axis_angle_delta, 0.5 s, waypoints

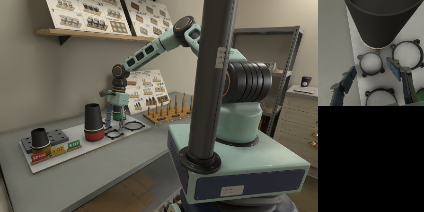R 443 363 51, -15 15 -98, 73 68 -1, 91. Camera -369 276 445, 93 -16 -33, -16 -99 4

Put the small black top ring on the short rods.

position: -0.3 0.3 -1.9; rotation: 0.70 -0.71 -0.05 0.6
